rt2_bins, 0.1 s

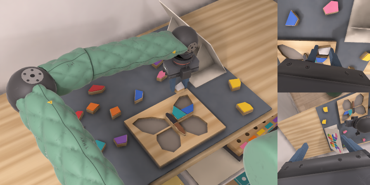R 665 -391 431, 0 0 -100, 0 100 0, 110. L 687 -159 83, 1 0 -100, -10 -100 0, 37. Camera -71 392 1092, 59 -31 -75, -46 -89 0

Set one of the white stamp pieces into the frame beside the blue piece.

0 128 128 128 128 128 128 0 118 125 125 128 128 128 178
